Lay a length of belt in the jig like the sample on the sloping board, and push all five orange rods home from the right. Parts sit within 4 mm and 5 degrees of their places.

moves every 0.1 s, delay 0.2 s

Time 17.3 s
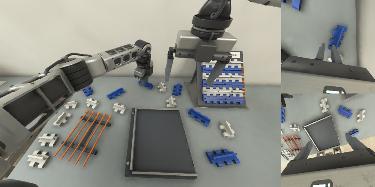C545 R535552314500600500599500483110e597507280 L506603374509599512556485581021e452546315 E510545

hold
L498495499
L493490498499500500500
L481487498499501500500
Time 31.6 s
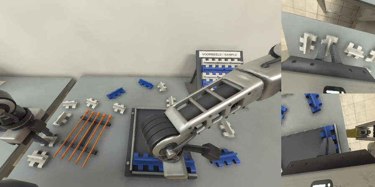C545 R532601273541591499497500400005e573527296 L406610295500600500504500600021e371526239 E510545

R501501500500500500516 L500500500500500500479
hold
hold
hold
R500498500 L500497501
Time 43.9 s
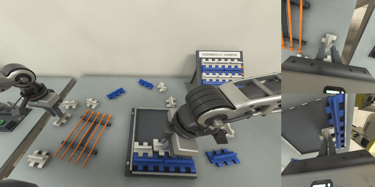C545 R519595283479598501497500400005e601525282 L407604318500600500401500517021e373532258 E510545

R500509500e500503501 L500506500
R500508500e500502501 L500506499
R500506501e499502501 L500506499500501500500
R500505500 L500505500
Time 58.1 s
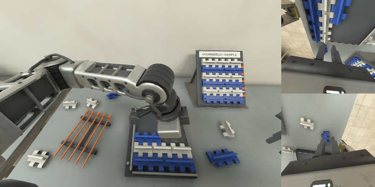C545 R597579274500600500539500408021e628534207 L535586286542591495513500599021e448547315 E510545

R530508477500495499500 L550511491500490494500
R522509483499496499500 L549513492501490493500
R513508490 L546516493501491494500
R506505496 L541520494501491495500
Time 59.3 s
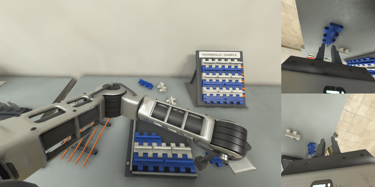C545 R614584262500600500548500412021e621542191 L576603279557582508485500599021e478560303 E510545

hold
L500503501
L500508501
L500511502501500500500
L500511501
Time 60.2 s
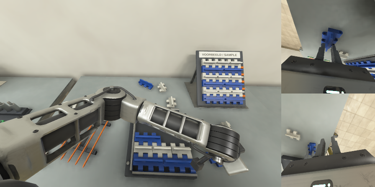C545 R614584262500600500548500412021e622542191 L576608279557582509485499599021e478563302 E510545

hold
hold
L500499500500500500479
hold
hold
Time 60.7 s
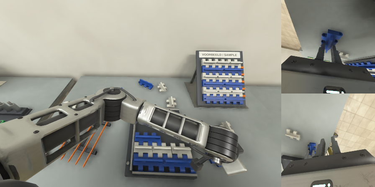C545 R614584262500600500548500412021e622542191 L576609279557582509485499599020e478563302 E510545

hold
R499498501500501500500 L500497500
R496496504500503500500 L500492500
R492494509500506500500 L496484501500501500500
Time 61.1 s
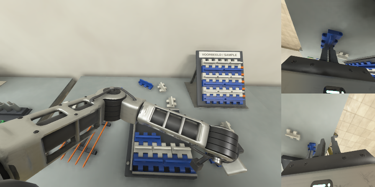C545 R614584262500600500547500412021e622542191 L576608279557582509485499599005e478563302 E510545

R487494515500511500500 L490475503
R483494520500515500500 L481470506500502500500
R480496523500517500500 L471469509500504500500
R478497524501518500500 L463473511499505500500
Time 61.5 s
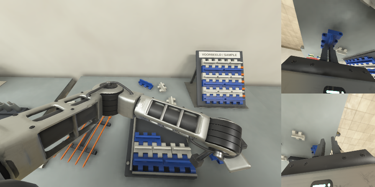C545 R609581268500600500533500406021e625538199 L571598281557582508487499599005e474558306 E510545

R478498524501518500500 L458480513499505500500
R478499524500519500500 L456486513500505500500
R479500525500519501500 L454491513500505501500
R479500525500519501500 L455498513500505501500
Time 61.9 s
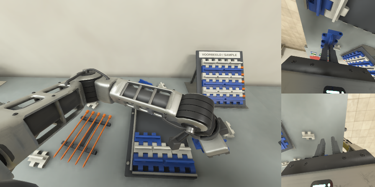C545 R599581279501600500506500400021e629532214 L553589286558582504494500600005e456554313 E510545

R478500524500518500500 L459503512500505500500e451496501
R478500525501518500500 L467508509499505500500
R479501525501519500500 L478512506
R479502524500519500500e494486535 L488512504
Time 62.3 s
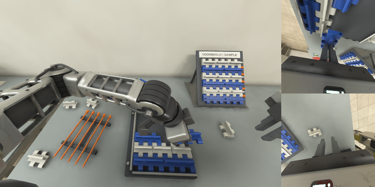C545 R589580290500600500478500403021e629527230 L536589291558582499502500600005e436552313 E510545

R479502524500519500500 L495508502500501500500
R479502525501518500500 L499504500
R478503524501518500500
R478503524500519500500
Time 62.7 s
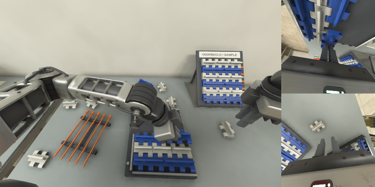C545 R580581300500600500451500413021e626522245 L532593292557582498503500600005e431554312 E510545

R479503525500519501500
R479504525501518500500
R479505524501518500500
R478505524500518500500
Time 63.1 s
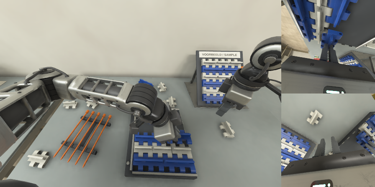C545 R570583311500600500428500430021e619520259 L532593292557582498503500600005e431554312 E510545

R478505525500518500500e480496527
R479507525501519500500
R479507524501519500500
R479508524500518500500
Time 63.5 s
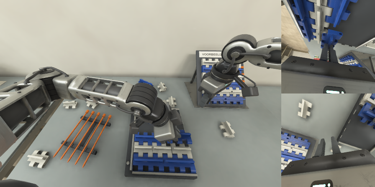C545 R561585322500600500411500454021e610519272 L532593292557582498503500600005e431553312 E510545

R478509525500518500500
R478512524501518501500
R479513524501518500500
R480516524500518500500
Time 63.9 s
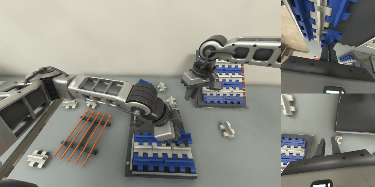C545 R551590333500600500402500480021e600521282 L532592292557582498503500600005e431553312 E510545

R480520523500517500500
R484523518501514500500
R489522512501509500500
R494517506501504500500
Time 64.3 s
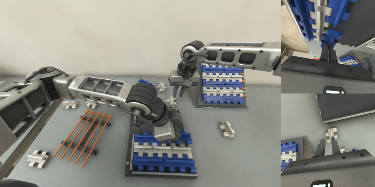C545 R543598343500600500400500505021e588526290 L532593292557582498503500600005e431553312 E510545

R498510502
R501505501500501500500
hold
R500500500
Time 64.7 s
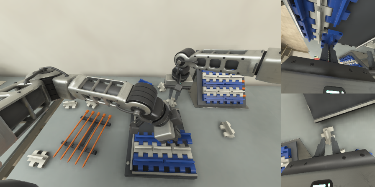C545 R541603345500600500400500510021e586529291 L532593292557582498503500600005e431553312 E510545

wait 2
R500503500500499500500 L500504501
R500506500 L500508501
R500507500 L500510500
R500506500 L500510500
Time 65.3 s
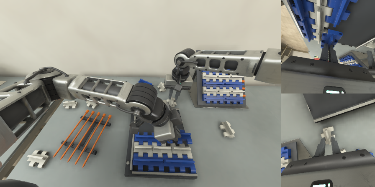C545 R541604345500600500400500509021e586530292 L532594292557582498503500600005e431554312 E510545

R500506500 L500508500
R500505500 L500506501
R499505500 L500505500
R499505500 L499505500
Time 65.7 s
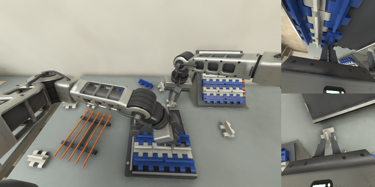C545 R541607345500600500400500509021e585531292 L532598292557582498503500600005e431556311 E510545

R500504500 L499505500
R500503500 L500505500
R500503500 L501504500
L501503500
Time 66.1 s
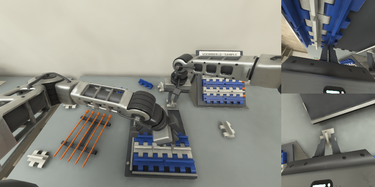C545 R541609345500600500400500509021e585532292 L532600292557582498503500600005e431558310 E510545

L500502500
hold
hold
R500500500501500500479 L500501500500499500516
hold
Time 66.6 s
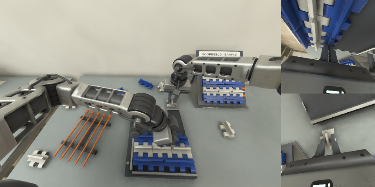C545 R541610345500600500400500509021e585533292 L532601292557582498503500600005e431558310 E510545

R501500500500500500500 L500501500500500500500
L500500500
R500497500 L500496500
R499492500 L500491500
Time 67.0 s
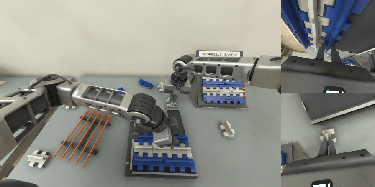C545 R541610345500600500400500509005e585533292 L532601292557582498503500600021e431558310 E510545

R497484497500497500500 L497485501
R494476493500492500500 L491481503500500501500
R490473489500488500500e503482498 L480481508500499503500
R488477486500485500500e502482498 L467484513500499505500
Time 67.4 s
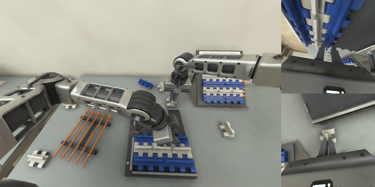C545 R540605344500600501400500506005e586529291 L531596292557582498503500600021e429555311 E510545

R486482484499483500500e500488499 L456489517500499507500
R486486484499482500500 L452492519500499507500
R485489484500482500500 L451494520500499507500e458481484
R485491484500482500500 L450496520500499507500e460483480
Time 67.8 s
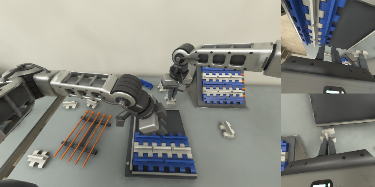C545 R535595337500600500402500482005e587523290 L516590299550586500501500600021e414547308 E510545

R485492485500482500500 L450498519500498507500e464485478
R486493485499483500500 L450499520500498508500
R486494484499483500500 L450500520500499508500
R486495484500483500500 L450500520500499507500
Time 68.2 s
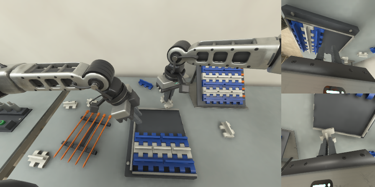C545 R528591330500600501410500455005e586521290 L493589307541591501499500600021e397540298 E510545

R486496484500483500500 L449501520500498507500
R486497484500482500500 L449501520500498508500
R485498485500482500500 L450502520499499508500
R485498485500483500500 L450503520499499507500
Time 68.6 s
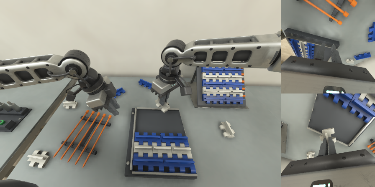C545 R522589323500600500425500434005e585520291 L471589316531595502496500600021e386537287 E510545

R486498484499483500500 L450504520500498507500
R486499484499482500500 L450505519500498508500
R486501484500482500500 L450506519500499508500
R486501484500483500500 L450507520500499507500
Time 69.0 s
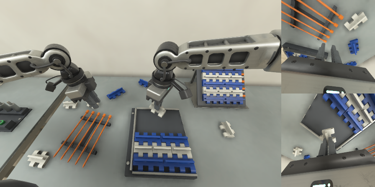C545 R516588316500600500446500416005e581520292 L448590325521598501494500600021e381536278 E510545

R485501485500483500500 L450508520500498507500
R485503485500483500500 L451510519500498508500
R486504485500483501500 L453512518499499507500
R488505485500484501500 L457515517499499506500e500499501
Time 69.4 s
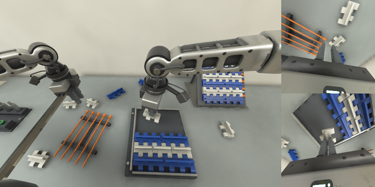C545 R509589309501600500471500404005e577520294 L426593333510600501492500600021e378535274 E510545

R489507488500487500500 L465517514500499506500
R491509491499490500500 L477517510
R495508494499493500500 L488515505500500502500
R498505497 L495509502
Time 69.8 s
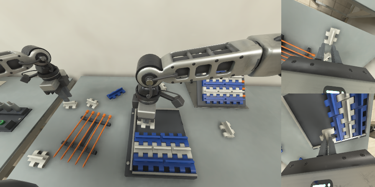C545 R504592303500600500493500400005e574522295 L409600340501600500491500600021e379536275 E510545

hold
R500501500 L500501500
hold
hold
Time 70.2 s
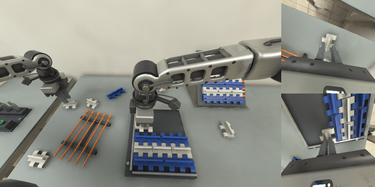C545 R503594302500600500497500400005e573523295 L407604341500600500491500600021e379536275 E510545

hold
R500505501 L501503500
R500509501 L501506500501500500500
R500510500 L501507500
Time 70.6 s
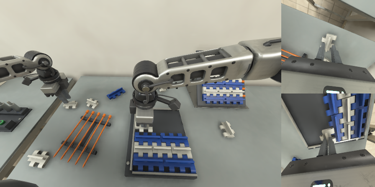C545 R503595302500600500497500400005e573523296 L407604341500600500491500600021e379537276 E510545

R500509500501500500500 L500506499
R500508500 L500506500
R500507500 L500505500
R500505500 L500505500
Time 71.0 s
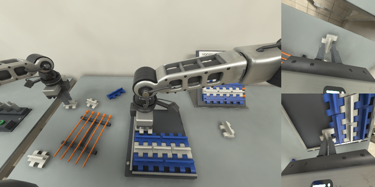C545 R503599302500600500497500400005e572525296 L407607341500600500491500600021e379537276 E510545

R500504500 L500504500
R500505500 L500504500
R500505500 L500504500
R499504500 L500503500
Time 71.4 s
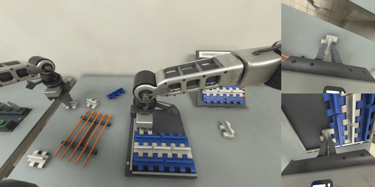C545 R503601302500600500497500400005e572527296 L407609341500600501491499600021e379538276 E510545

R499503500 L500502500
R500502500
hold
hold
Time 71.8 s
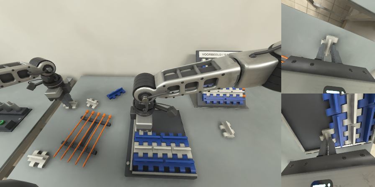C545 R503602302500600500497500400005e572528296 L407610341500600501491499600021e379538276 E510545

R500501500500500499516 L500500500500500500479
hold
hold
hold
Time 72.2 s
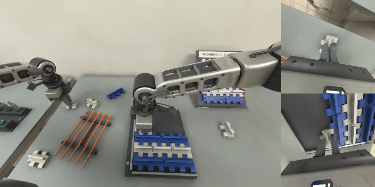C545 R503603302500600500497500400021e571528296 L407610341500600501491499600005e379538276 E510545

R500496500 L501497500
R500490500 L501492500
R505485500500498500500 L507484498
R512480500500494500500e514485495 L516477494500501500500
R522481501500489500500e522485492 L527475491
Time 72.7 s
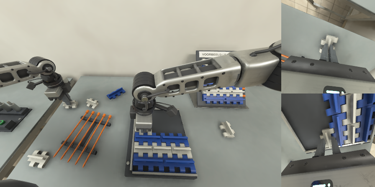C545 R503600302501600500497500400021e573525296 L407608341500600501491499600005e379537275 E510545

R531484501500485500500 L536477487499501500500
R537489501499483500500 L543481486499501500500
R539492502499482500500 L546485484500502500500
R539494502500481500500 L546488484e509497516
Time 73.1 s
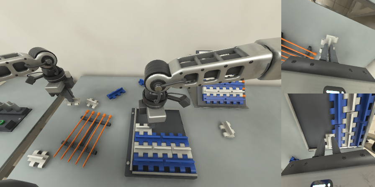C545 R514592303500600501516501401021e585520291 L421597336500600500492500600005e380536278 E510545

R538496501500481500500 L547490484500501500500
R539498501500482499500 L547491484499501500500
R539498502500482499500 L547493484499502500500
R538499502500481500500 L547495483
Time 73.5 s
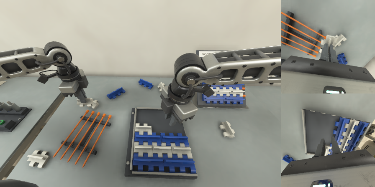C545 R531590303500600500543500410021e601520282 L441592329499600501494499600005e385535286 E510545

R538500501500481500500e526500474 L547495483500501499500
R539501501500481500500 L548496484500502499500
R539502502500481499500 L548497484
R539503502500482499500 L547498483500501500500
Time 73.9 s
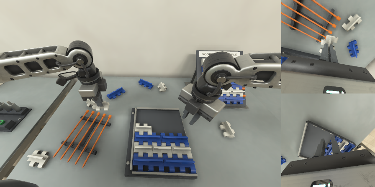C545 R548589304500600501567501425021e613521270 L462589322500600500497500600005e397536298 E510545

R538504502500482500500 L547499483500502500500
R538505501499481500500 L547500484e542500523
R539506501499481499500 L547500484500501500500
R539507502500481499500 L548501484500501499500
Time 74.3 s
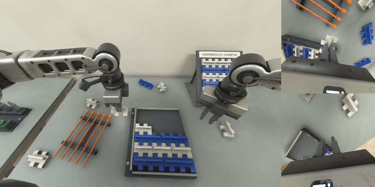C545 R565591305499600501585501447021e621524258 L484589314499600500499500600005e415537310 E510545

R539508502500481500500 L548502483500502499500
R537511501500482500500 L545504484
R535515501500483500500e506502483 L542506485500501500500
R529518501500485500500e504502488 L535508488
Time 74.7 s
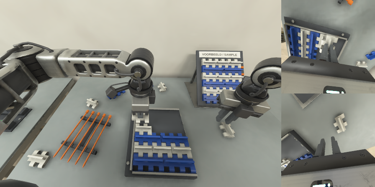C545 R583594306500600500596500473021e626527248 L505589307500600500501500600005e436538316 E510545

R521518502501489499500 L526508491500501499500
R512516501500494499500 L515507495
R505509500 L506505498
R500504500 L502503500
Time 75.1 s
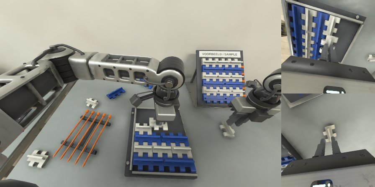C545 R594602306500600500600500492021e626528244 L518592302500600500503500600005e448540316 E510545

hold
R500500500
hold
hold
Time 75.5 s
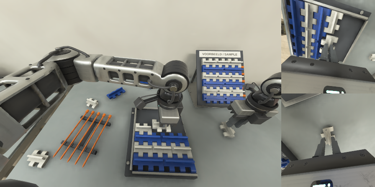C545 R595603306500600500600500493021e627529245 L520593302500600500503500600005e449541316 E510545

R499502500 L500505499
R499505500 L500509499499500501500
R500507500 L500510500
R500507500 L500509501
R500506500 L500508500
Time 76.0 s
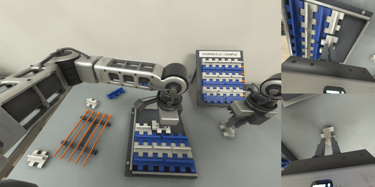C545 R594605306500600500600500493021e626529245 L520596302499600499503501600005e449542316 E510545

R500505500 L499507500
R500505500 L500505500
R500505500 L500504500
R500504500 L500505500
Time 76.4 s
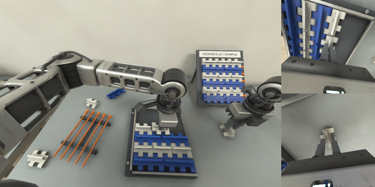C545 R595607306500600500600500493021e626530246 L519599302499600499503501600005e449544315 E510545

R500503500 L500505500
R500503500 L500504500
L500503500
R500501500 L500502500
